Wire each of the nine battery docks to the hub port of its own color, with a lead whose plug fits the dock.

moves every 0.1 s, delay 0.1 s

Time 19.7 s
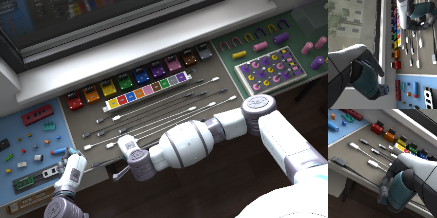C568 R467820330495600498462500592000t524549634i528565636m508554592e588754347 L417774312441566546451516414013t521465653i523419655m508446593e403712160

R509478505500499500500i502489493m500500496
R519470510500497500500m501500496e521482516
R527464514500494500500i495492494m501500496e531475521
R532461517500492500500m500500496e539471521
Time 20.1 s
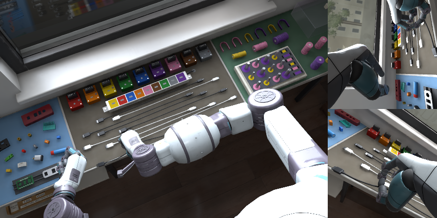C568 R472809333495600499459499591000t528549634i535564636m509554587e592750351 L417774312441566546451516414013t521465653i523419655m508446593e403712160

R534462517500491500500i496491494m500500496e542470519
R535462516500490500500m500500496e544468518
R536463516499489499500i499490493m500500496e547466515
R536463516500486499500i500489493m500501497e550463512
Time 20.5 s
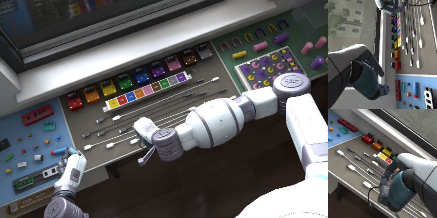C568 R487793340495600499447498585000t525550634i530565636m509554582e610738359 L417774312441566546451516414013t521465653i523419655m508446593e403712160

R537463515500484499500e554460508
R538467512500482499500m500502498e555460504
R537468512500481500500m500501499e555460500 L502500501
R536470512500481500500e555460496 L511501505500503500500
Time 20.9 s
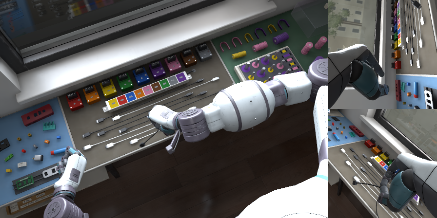C568 R503778345497600499428498569000t523549634i528565636m509556579e632722363 L417774312441566546451516414013t521465653i523419655m508446593e403712160

R536470512499481500500e553460492 L522500510500508500500
R536469512499481500500e551459488 L534500516500512500500e498514515
R536470512500481499500 L543502521499514500500e503531517
R536469512500481499500 L548501523500516500500e506537520
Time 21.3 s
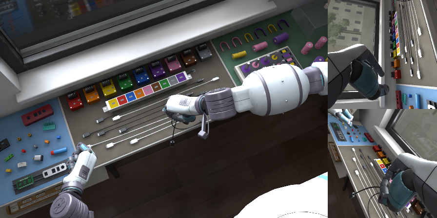C568 R518765350498600499412499547000t523549634i528565636m509556579e655705359 L429774318447566553440516421013t521465653i523419655m508446593e402715164

R536469512500481500500 L549501523500517500500e506536523
R536470513499481500500 L549502523500516499500e505534527
R536470513499481500500 L549501524500516499500e500524533
R536469513500482499500 L549501525500517499500e494514538
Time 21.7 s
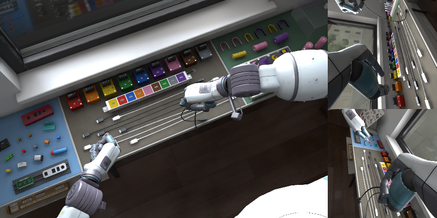C568 R534752355498600499402499520000t523549634i528565636m509556579e673691351 L450775328460566564424515437013t521465653i523419655m508446593e404731173

R534469512500482499500 L548502524500517499500
R529469510499481499500 L547504523499517499500
R522465508500481500500 L547501524499517500500
R512463506500482499500 L547501524500517500500
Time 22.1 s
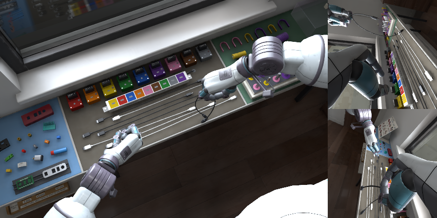C568 R548738359499600500400499493000t523549634i528565636m509556579e684683342 L472775339477566572411515458013t521465653i523419655m508446593e402738191

R505463505500483499500 L548503524500516499500
R498466510499486499500 L547502525499515499500
R493471515499489499500 L547501526499515499500
R491479520500493499500 L548500527499514499500e511513553
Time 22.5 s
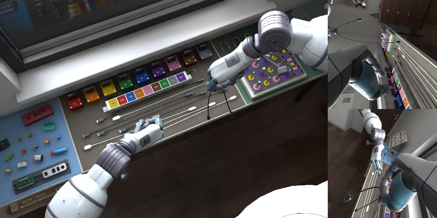C568 R549723362500600500404500471000t523549634i528565636m509556579e683680344 L493776349494566575403515479013t521465653i523419655m508446593e403742212

R491486522500496499500 L548500527499511499500e516516551
R491489522500497500500 L548499527499509500500e520517550
R491488521500498500500 L547497528500507500500
R491488521500498500500 L546496527500505500500
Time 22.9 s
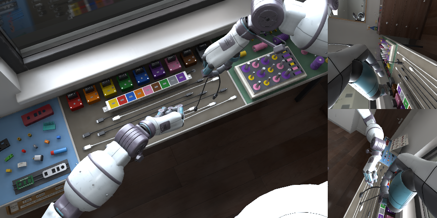C568 R545717371500600500407500464000t523549634i528565636m509556579e675678350 L514776361506566575401515494013t521465653i523419655m508446593e409749234

R491490521500498500500e485495511 L543497526500503499500
R491491519500498500500e486494510 L535497522
R493492516 L525497516500501500500
R495494510501499500500 L512497508
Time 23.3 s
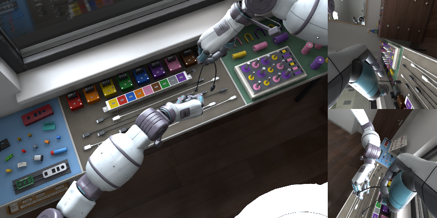C568 R542713380500600499408500462000t523549634i528565636m509556579e668677355 L531775372509566574401516498013t521465653i523419655m508446593e421756252

hold
L500500499
hold
hold
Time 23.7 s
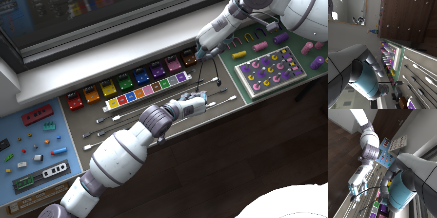C568 R541712381500600500408500461000t523549634i528565636m509556579e666676356 L533774373509566575401516499013t521465653i523419655m508446593e423757256

L500501500
hold
hold
hold
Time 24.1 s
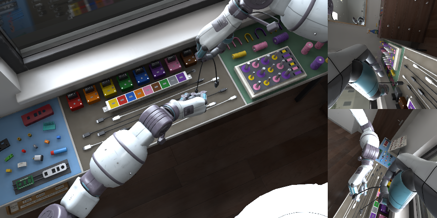C568 R541712381500600500408500461000t523549634i528565636m509556579e666676356 L533774373509566575401516499013t521465653i523419655m508446593e423757256

hold
hold
hold
hold
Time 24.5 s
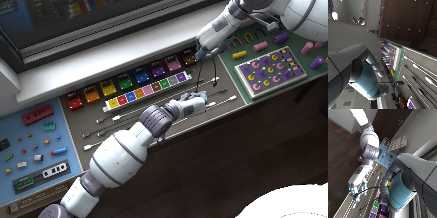C568 R541712381500600500408500461000t523549634i528565636m509556579e666676356 L533774373509566575401516499013t521465653i523419655m508446593e423757256

hold
hold
hold
hold
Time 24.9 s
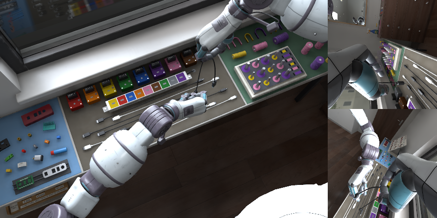C568 R541712381500600500408500461000t523549634i528565636m509556579e666676356 L533774373509566575401516499013t521465653i523419655m508446593e423757256

hold
hold
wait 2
L502506504
L505514509500500499500
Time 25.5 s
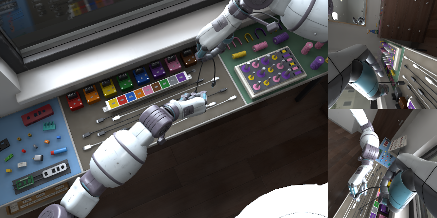C568 R541712381500600500408500461000t523549634i528565636m509556579e666676356 L533774373509566575401516499013t521465653i523419655m508446593e423757256

L507521513
L508524515500500499500
L506521514
L504515510500500499500
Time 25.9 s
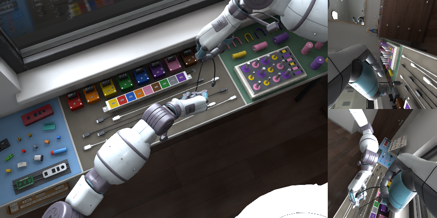C568 R541712381500600500408500461000t523549634i528565636m509556579e666676356 L535782378510566574401517499013t521465653i523419655m508446593e427759258

L502507504
L501502501
hold
hold
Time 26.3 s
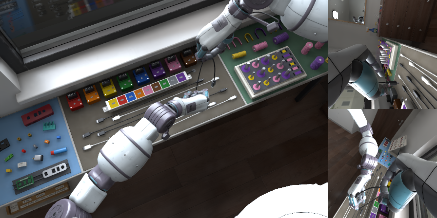C568 R541712381500600500408500461000t523549634i528565636m509556579e666676356 L537786380511566574402518499013t521465653i523419655m508446593e429760260

L501503505t500499500i500501500
L501506510499499501500t500496500i500504500
L501506511
L502504509t500496500i500504500
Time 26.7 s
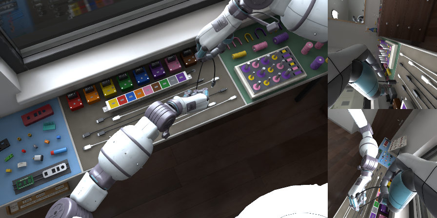C568 R541712381500600500408500461000t523549634i528565636m509556579e666676356 L537787383510566574402517498011t521464653i523420655m508446593e430760261

L501503506t500497500i500504500
L500501503t500497500i500504500
Lt500497500i501504500
L500500501t500497500i501504500
